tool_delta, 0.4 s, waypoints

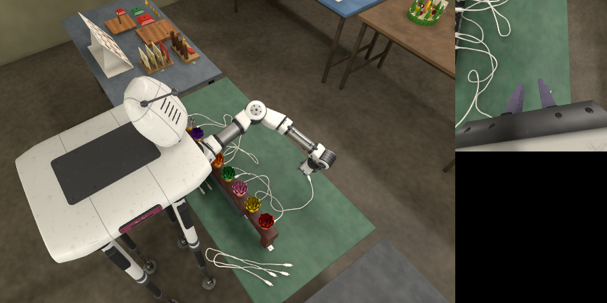R 331 1305 812, -29 87 40, 68 -11 72, 29. Base. Camera 2248, -2 82 57, 100 2 0

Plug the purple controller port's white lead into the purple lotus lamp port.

R405523505473515546500 B500500500
